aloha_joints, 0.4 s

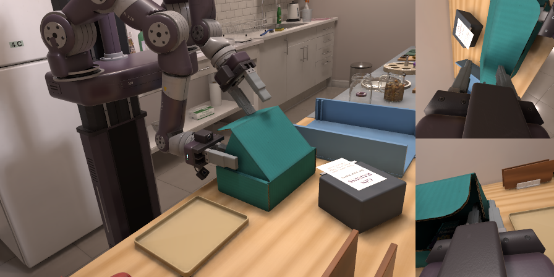R joints -26 58 58 78 28 -102 7, 492 -88 947, 100 -1 0, -1 -100 -1, 20. L joints -30 23 25 120 36 -32 -100, 464 38 1038, 67 -2 -74, -74 2 -67, 52. Torso joints 813. Base. Camera 905 -606 1283, -64 67 -39, 75 66 -9
[-0.523, 0.405, 0.432, 2.101, 0.627, -0.566, -1.744, 0.56, -0.462, 1.006, 1.019, 1.353, 0.483, -1.779, 0.118, 0.21, 0.813, 0.000, 0.000, 0.000]

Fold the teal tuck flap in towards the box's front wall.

[-0.523, 0.407, 0.432, 2.100, 0.628, -0.567, -1.744, 0.56, -0.540, 0.994, 1.086, 1.387, 0.576, -1.854, 0.190, 0.21, 0.813, 0.000, 0.000, 0.000]
